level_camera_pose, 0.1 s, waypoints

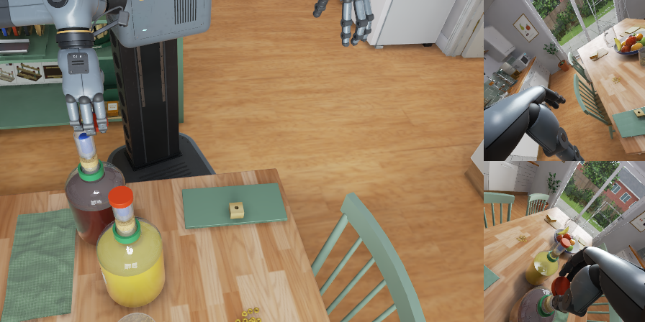R -226 583 627, 0 100 1, 23 1 -97, 36, tips 17 19 124, 26 70 125, 6 71 125, -14 64 121. L 243 466 846, 0 100 0, -49 0 87, 96, tips 17 13 122, 29 -106 123, 6 -107 125, -18 -107 121. Camera 939, 7 73 68, 100 -9 0
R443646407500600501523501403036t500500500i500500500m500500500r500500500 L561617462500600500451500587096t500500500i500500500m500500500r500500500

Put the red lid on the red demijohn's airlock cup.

R436647405499600501523501403021t501510499i500494499m500496498 L561616462500600500451500587096
